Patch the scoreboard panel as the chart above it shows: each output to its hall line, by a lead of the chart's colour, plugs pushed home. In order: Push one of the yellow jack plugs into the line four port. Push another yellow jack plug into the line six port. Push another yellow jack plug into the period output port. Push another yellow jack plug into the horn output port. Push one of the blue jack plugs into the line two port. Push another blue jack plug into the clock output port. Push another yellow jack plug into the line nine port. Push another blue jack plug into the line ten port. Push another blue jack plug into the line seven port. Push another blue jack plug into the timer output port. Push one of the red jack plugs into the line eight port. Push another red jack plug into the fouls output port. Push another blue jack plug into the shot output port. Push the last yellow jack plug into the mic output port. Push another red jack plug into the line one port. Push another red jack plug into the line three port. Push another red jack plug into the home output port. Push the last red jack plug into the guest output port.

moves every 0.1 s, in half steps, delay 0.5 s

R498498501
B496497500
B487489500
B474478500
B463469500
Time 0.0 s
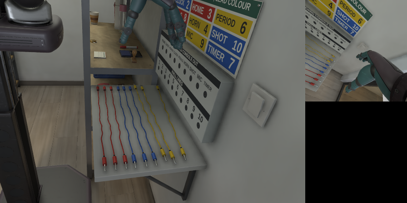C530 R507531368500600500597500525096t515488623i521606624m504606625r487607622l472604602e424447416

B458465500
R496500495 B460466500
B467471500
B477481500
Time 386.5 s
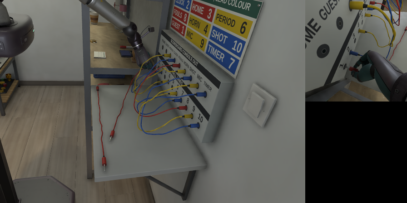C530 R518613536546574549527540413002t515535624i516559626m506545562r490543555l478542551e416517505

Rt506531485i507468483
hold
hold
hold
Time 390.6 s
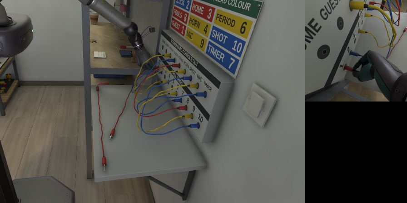C530 R518613536545575548526540412000t511537624i516553626m506544565r490541558l478541553e418518505

R503496503t505506498i501496498m500501503r500500503l501498502
R489492498t504494500i499508500m500497506r500499504l501497505
R472486489t503490501i498512500m500499506r500499508l500499504
R458476476500496500500t502489501i499513500r500499506l500499503
R445468464500490500500t500494500i499508500m500500502r500500504
R445460457498482501500i500502500m500500502r500500502l501500502
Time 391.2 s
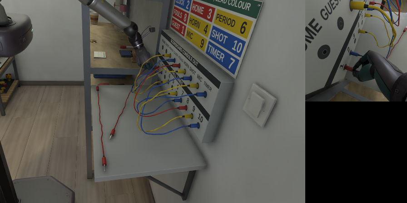C530 R518613536545575548526540412000t512537624i517554626m506545563r490542557l478542552e417518505

R448464456497474499500m500500502
R450476459496464500500m500500502
R450490466494458500500m500500502l500500502
R446502472494454500500m500500502
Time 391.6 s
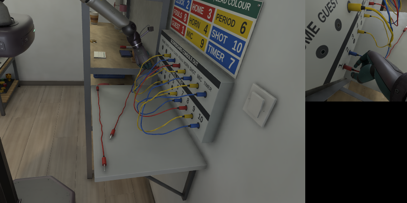C530 R514611534545574549528541413012t515528625i515566626m506544570r490540565l478539556e412511506

R446512476494452500500
R443516479495452498500
R441518480495452498500
R439520481494454496500
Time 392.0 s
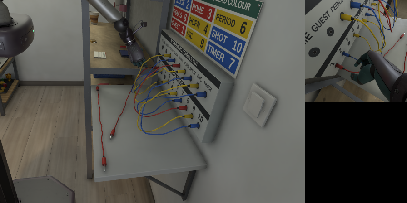C530 R505606528537575555542539418012t515527624i515567626m507543572r490540566l479539558e409497504

R436520480496454495500
R434522479495454493500
R431522478497452493500
R427524477496452491500e499506503
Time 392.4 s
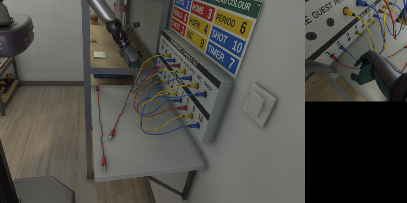C530 R495608525521577560563536431012t515527624i515567626m507543574r490540566l479539559e412489500

R425526478496454491500e488518513
R420528477497454488500e476526522
R418528478497454486500e472534526
R415528475498454484500e463544532
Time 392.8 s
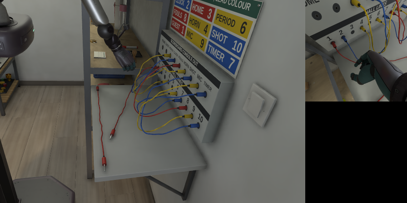C530 R484612522507579561580532450012t515527624i515567626m507543574r490540566l479539559e415486497

R413530474500456483500e456554535
R413532474502458482500e450568537
R413538476502458482500e448576537
R426548482503460480500
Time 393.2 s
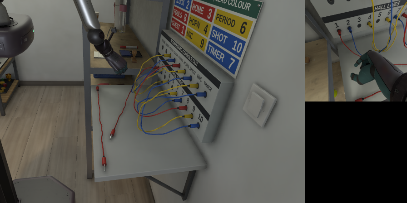C530 R471617518495580560593526473012t515527624i515567626m507543574r490540566l479539559e412490500

R442558488503464480500
R463566497503470481500
R480566504503474486500e485594512
R492556507503482490500e490578506
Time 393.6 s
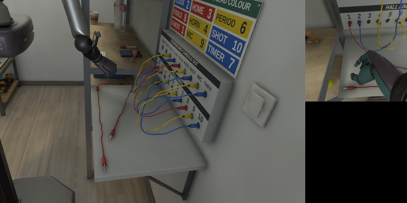C530 R455623514488581557599515501012t515527624i515567626m507543574r490540566l479539559e404500506

R498542505502488493500
R499522503
hold
hold
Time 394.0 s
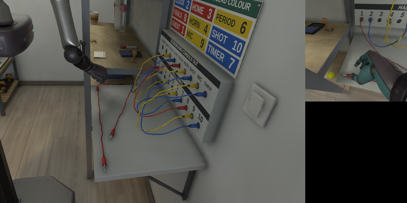C530 R447632513486582555598505518012t515527624i515567626m507543574r490540566l479539559e400517510

R499500498
hold
hold
hold
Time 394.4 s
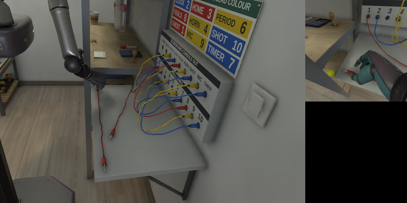C530 R447639514485582555597501525012t515527624i515567626m507543574r490540566l479539559e399524510

R498512505
R495524510
R495534515
R494536513
R497532508
R497524503
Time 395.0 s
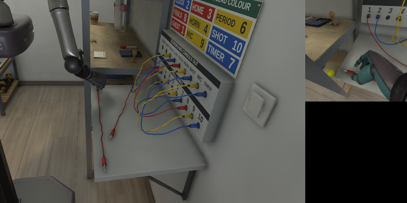C530 R447640515485582555597501525012t515527624i515567626m507543574r490540566l479539559e399524510

R498514501
hold
hold
hold
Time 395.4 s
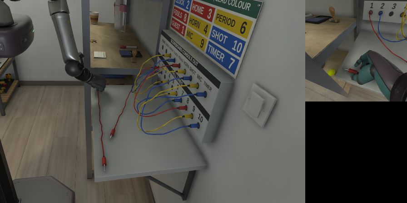C530 R446646517485582555597501525012t515527624i515567626m507543574r490540566l479539559e399529510

Rt500504500i500495500
hold
Ri500494500
R497504497500500500500t499503500i500494500
Rt499503500i500494499
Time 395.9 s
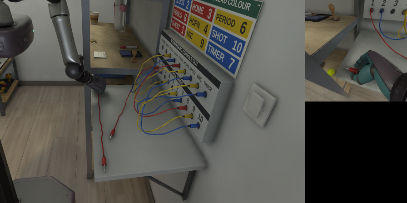C530 R446647517485582555597500525012t515527624i516566626m507543574r490540566l479539559e399530510

Rt500503500i501493499
Rt499501500i500496499
Rt500511497i502487496m500500499r500500499l500500499
Rt501523491i504476489m500500497r500500497l500500497
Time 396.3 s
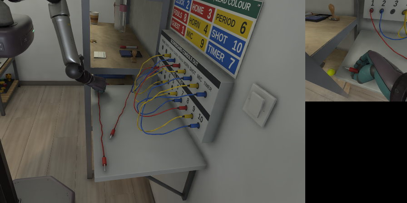C530 R447647518486582556597500525005t516532624i516561626m507543574r490540566l479539559e399530510

Rt503532485i507468483l501500497
Ri506469483m500500497r500500497
Rt503531485m500500497r500500497l501501498
Rt503531486m500500497r500500497l500500498
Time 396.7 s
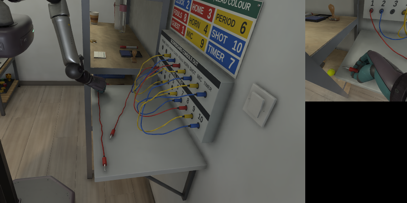C530 R446647517486582555597500525003t516532624i516558626m507543574r490540566l479539559e399530510

Rm500500497r500500497l500500498
Rm500500497r500500497l500500498
hold
R499494496m500500497r500501497l500501498e490498502
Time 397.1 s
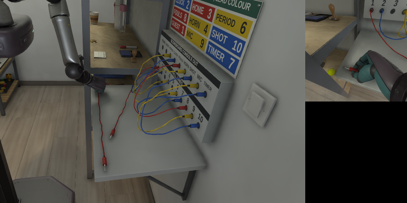C530 R446647518485582555597500525001t516534624i516557625m507543570r490540562l479540556e399530510

R499478496500502500500
R498456494501506502500
R496432491502510506500t502524490i505475488m500501498r499501499l500501499
R496414484504516509500t501516494i503483493r499501499l500501499e500410500
R498404477505524513500t501514496i503485495e504396494
R501400470508530514500m500501499r500501499e506390489
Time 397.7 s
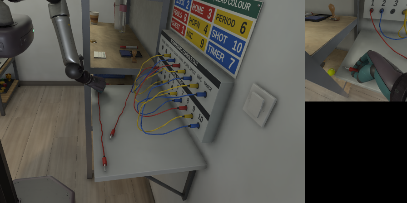C530 R446647517485582555597500525001t516534624i516557625m507544565r490541558l479540552e398530510

R506402466509536518500r500502499e516386481
R517408466509540518500e521390472
R529416469507542519500t502515495i501485494e525394465
R546426474507544517500
